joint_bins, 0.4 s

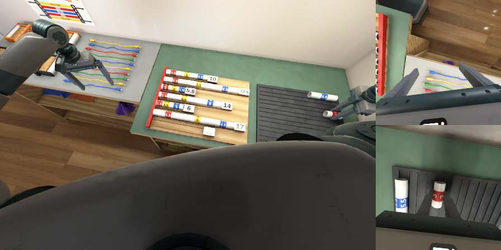R joints 46 88 -96 61 118 -47 -105, 287 -851 834, 0 0 -100, -92 39 0, 32. L joints 62 44 -66 88 70 -92 39, 648 328 947, 0 0 -100, 0 100 0, 128. Torso joints 834. Base. Head -12 68. Camera 111 -14 1534, 37 -8 -93, -21 -98 0

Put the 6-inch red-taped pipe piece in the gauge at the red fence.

134 138 134 141 115 120 138 44 128 128 128 128 128 128 128 255 128 128 128 128 128 128
